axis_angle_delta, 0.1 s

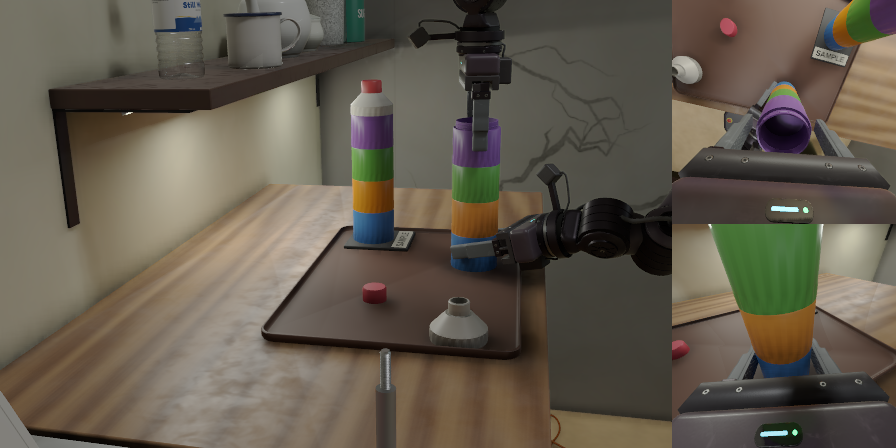R 498 59 36, 96 6 -28, 6 -100 0, 68. L 493 60 203, 0 0 -100, 57 -82 0, 89. Base. Camera -54 1026 393, 62 -73 -28, -77 -64 -3

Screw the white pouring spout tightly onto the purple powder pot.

right position: 0.0 0.0 0.0; rotation: 0.10 -0.25 -0.96 0.1; gripper: 5.9
left position: 0.0 0.0 2.1; rotation: -0.01 0.01 1.00 5.4
base: 0.0 0.0 0.0
